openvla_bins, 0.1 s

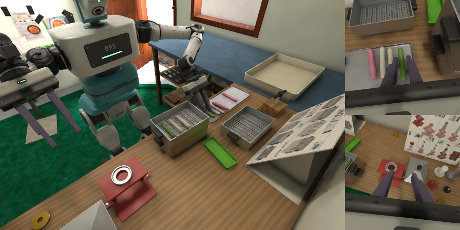R -279 52 442, 54 82 18, -64 54 -54, 52. L 175 -19 863, 43 89 17, -76 46 -46, 25. Base. Camera 600, -3 -73 -68

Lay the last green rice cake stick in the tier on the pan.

128 128 128 128 128 128 103 128 128 128 129 128 128 49 128 128 128
